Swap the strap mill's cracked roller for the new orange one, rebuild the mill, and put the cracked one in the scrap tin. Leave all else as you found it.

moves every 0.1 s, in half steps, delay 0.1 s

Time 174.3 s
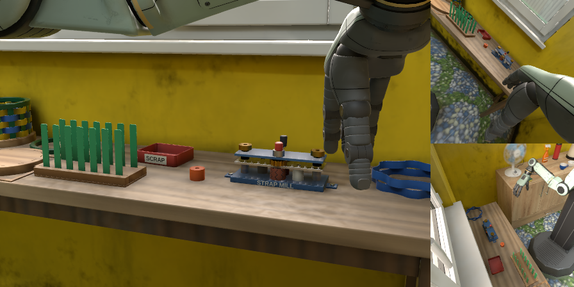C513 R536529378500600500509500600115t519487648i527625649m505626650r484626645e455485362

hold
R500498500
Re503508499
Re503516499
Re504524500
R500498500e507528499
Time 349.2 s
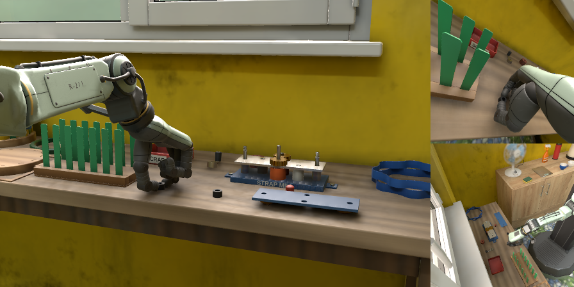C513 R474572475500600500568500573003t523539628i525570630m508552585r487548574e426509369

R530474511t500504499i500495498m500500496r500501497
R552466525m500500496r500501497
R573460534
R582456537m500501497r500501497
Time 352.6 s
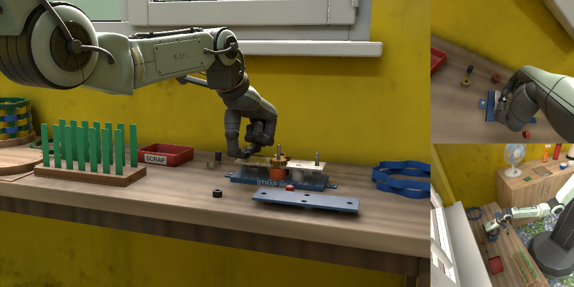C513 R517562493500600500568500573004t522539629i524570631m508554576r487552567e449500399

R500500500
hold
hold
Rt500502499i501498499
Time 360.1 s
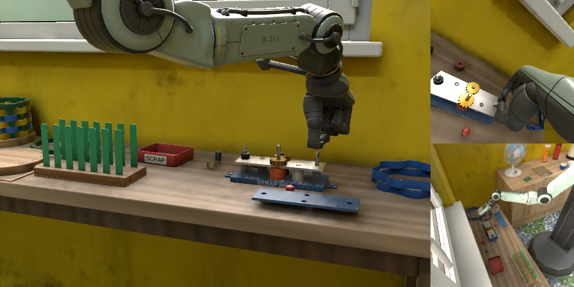C513 R552554481499600500551500586005t522538629i524570631m508554576r487551567e472490402

hold
R498500499
hold
R498504499
R500508500
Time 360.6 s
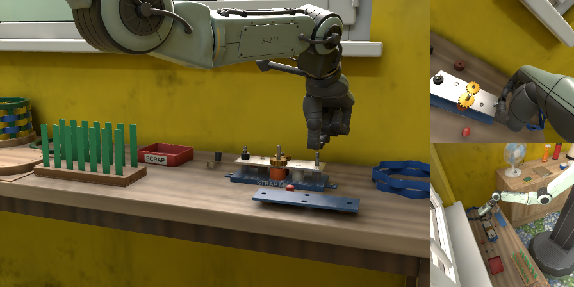C513 R552554481500600500551500586005t522538629i524570631m508554576r487551567e472490401

R500510500
R500510500
R498508499
R500504500
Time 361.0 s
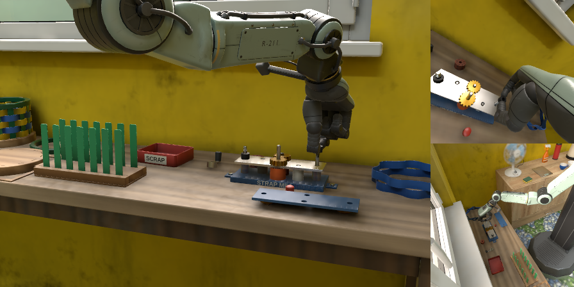C513 R552556481499600500551500586005t522538629i524570631m508554576r487551567e472490402

hold
hold
hold
R500510500
R498522499
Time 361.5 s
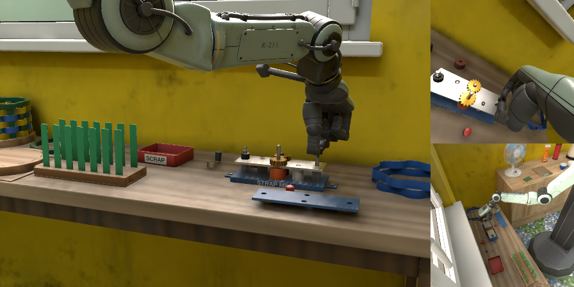C513 R552556481500600500551500586005t522538629i524570631m508554576r487551567e472490402

R498524499
R500520500
R500514500
R500508500
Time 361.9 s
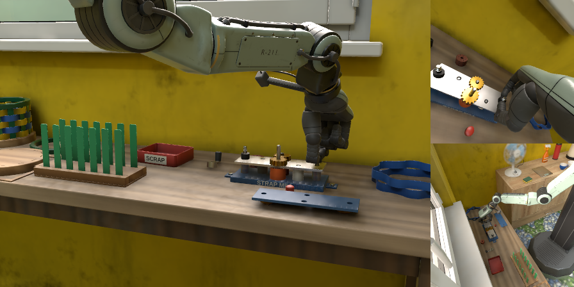C513 R552561480500600500551500586005t522538629i524570631m508554576r487551567e473490402

hold
hold
hold
R500500500t500502499i500498499
Rt500499500i500499500
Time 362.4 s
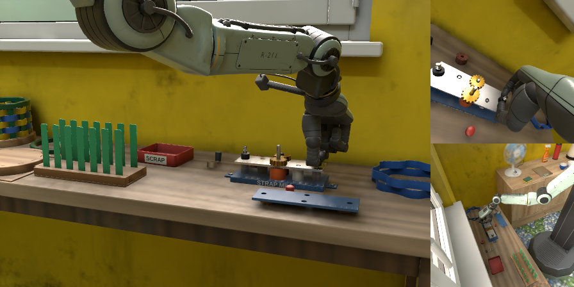C513 R552562481500600500551500586005t522538629i524570631m508554576r487551567e473490402

Ri500501500
hold
Rt500499500i500501500
Ri500501500
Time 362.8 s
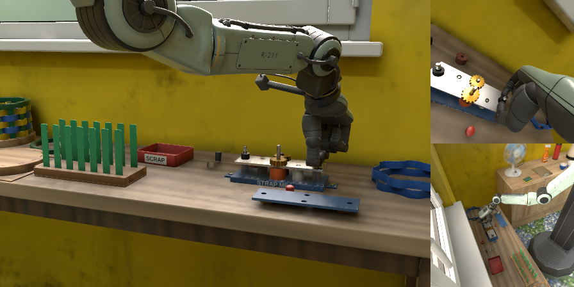C513 R552562481500600500551500586007t522537629i524571631m508554576r487551567e473490402

Rt500494501i499505500m500500501r500500501
Rt501492501i499511499m500499506r500498506
Rt500495499i499509499m500498509r500497508
Rt500500499i499504500m500499509r500498508
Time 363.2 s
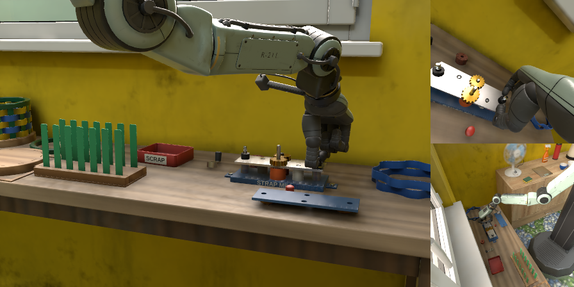C513 R552562481500600500551500586018t522529629i523581630m508552582r487549573e473490402

Rm500500507r500500506
Rt500502500
Rr500500502
Rm500500501
Rr500500501
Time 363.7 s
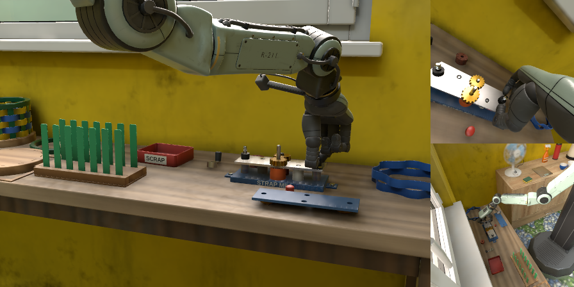C513 R552562481500600500551500586016t522532629i523581631m508552589r487548580e473490402

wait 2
R500486500
R500472500
R500464500
R498464499
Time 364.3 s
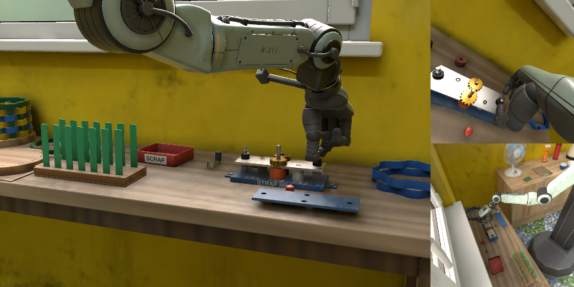C513 R552557481500600500551500586016t522532629i523581631m508552589r487548580e472490402

R500476500
hold
hold
hold
